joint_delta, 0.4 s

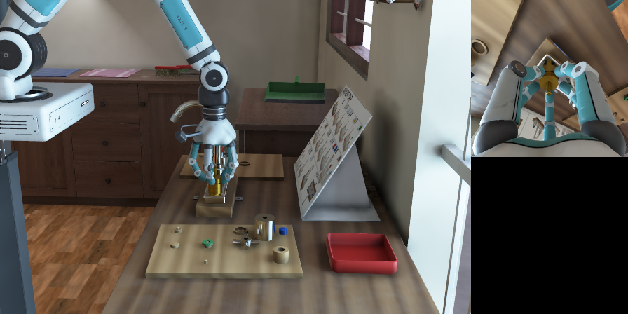R joints -7 33 117 0 30 -71, 518 54 895, 0 0 -100, 20 98 0, 38, tips 0 -27 147, 26 -8 147, 16 22 147, -15 22 146, -26 -8 147. Torso joints 737. Base. Camera 678 -1242 1352, -8 95 -30, 100 8 0

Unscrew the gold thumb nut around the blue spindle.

R502500500507501982501t500500500i500500500m500500500r499500500l501500500 B500500500
